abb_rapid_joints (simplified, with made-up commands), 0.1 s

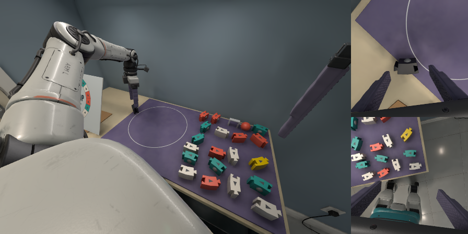R joints 135 18 -98 90 -47 97 -108, 371 -42 336, 0 0 -100, 0 -100 0, 128. L joints -46 121 1 51 -46 76 -47, 378 689 90, -12 3 -99, -25 -97 0, 88. Torso joints 388. Base. Head 46 40. Camera 129 61 487, 53 55 -64, 72 -70 0
T_ROB_R: MoveAbsJ [135.4,18.2,-97.8,90.2,-47.0,96.8,-108.3], v10, fine, tool0;
T_ROB_R: g_MoveTo 128.0;
T_ROB_L: MoveAbsJ [-45.9,120.7,1.5,50.9,-46.3,76.2,-47.1], v10, fine, tool0;
T_ROB_L: g_MoveTo 88.4;
Set_torso [388.2];
Set_base [0.0,0.0,0.0];
Set_head [45.9,40.1];

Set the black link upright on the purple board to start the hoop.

T_ROB_L: MoveAbsJ [-46.7,120.2,2.1,50.5,-47.7,75.4,-53.5], v80, fine, tool0;
